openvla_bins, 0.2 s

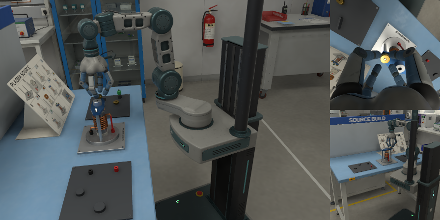R -284 -78 1161, 3 88 47, -6 47 -88, 38, tips 0 -28 158, 28 0 157, 0 28 157, -28 0 158. Base. Camera 1552, -3 -88 -47

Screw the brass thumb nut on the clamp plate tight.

128 128 128 126 58 90 60 128 128 128 128 128 128 128 128 128 128 128 128 128 128 128
